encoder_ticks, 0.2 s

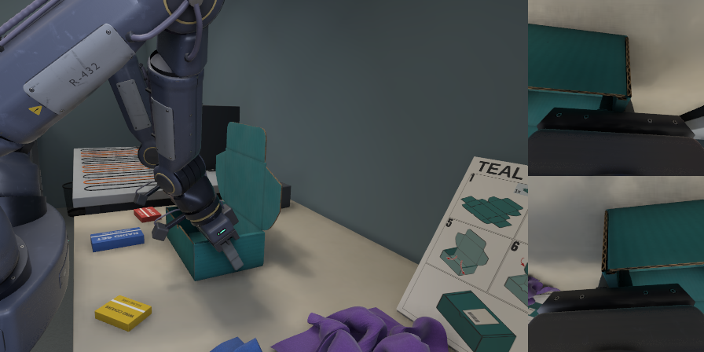R joints 0 48 18 121 -114 38 113, 472 -102 25, 49 0 -87, -1 100 0, 9. L joints -42 53 -36 122 1 -10 18, 469 124 23, 48 1 -88, -2 100 0, 10. Torso joints 509. Base. Camera 216 -674 350, 47 85 -23, 88 -47 4
2050,2597,2248,3423,746,2484,3338,9,1575,2647,1638,3438,2064,1933,2250,10,509,0,0,2048

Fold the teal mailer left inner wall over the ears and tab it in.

2052,2592,2251,3431,727,2490,3349,32,1566,2643,1629,3448,2071,1915,2252,32,508,0,0,2048
